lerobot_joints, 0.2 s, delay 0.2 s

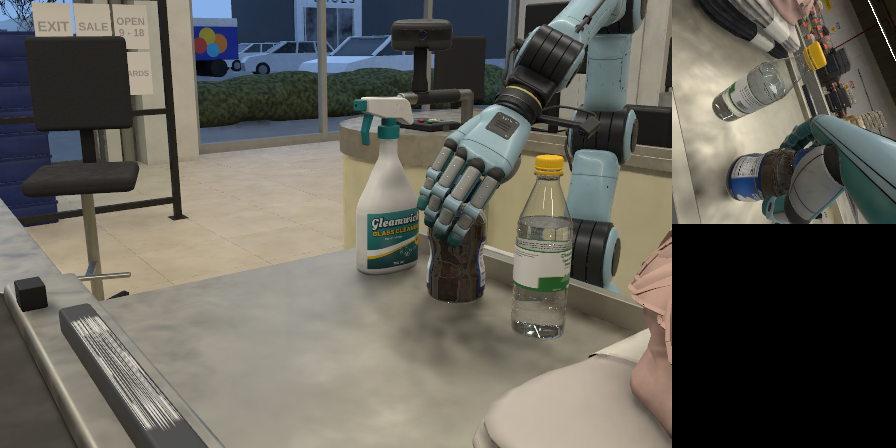R joints 66 -27 20 115 -29 34 4, 376 -446 105, -36 -21 -91, 50 -87 0, 71, tips 19 13 148, 26 102 149, 5 102 149, -15 95 145, -33 99 130. Camera 1009 -1073 340, -81 53 -26, 55 83 -1
{"j1.pos": 65.9, "j2.pos": -26.9, "j3.pos": 20.5, "j4.pos": 114.5, "j5.pos": -29.1, "j6.pos": 34.2, "j7.pos": 4.4, "grip.pos": 62, "thumb_x.pos": 18.7, "thumb_y.pos": 13.5, "thumb_z.pos": 148.1, "index_x.pos": 25.8, "index_y.pos": 102.0, "index_z.pos": 149.3, "middle_x.pos": 5.1, "middle_y.pos": 102.1, "middle_z.pos": 149.5, "ring_x.pos": -15.0, "ring_y.pos": 95.0, "ring_z.pos": 145.0, "little_x.pos": -33.0, "little_y.pos": 98.9, "little_z.pos": 130.1}

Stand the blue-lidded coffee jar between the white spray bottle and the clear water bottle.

{"j1.pos": 65.9, "j2.pos": -26.9, "j3.pos": 20.5, "j4.pos": 114.5, "j5.pos": -29.1, "j6.pos": 34.3, "j7.pos": 4.4, "grip.pos": 66, "thumb_x.pos": 18.6, "thumb_y.pos": 11.1, "thumb_z.pos": 148.2, "index_x.pos": 26.0, "index_y.pos": 104.4, "index_z.pos": 149.3, "middle_x.pos": 5.0, "middle_y.pos": 104.1, "middle_z.pos": 149.5, "ring_x.pos": -15.0, "ring_y.pos": 97.2, "ring_z.pos": 145.0, "little_x.pos": -33.1, "little_y.pos": 101.4, "little_z.pos": 130.1}
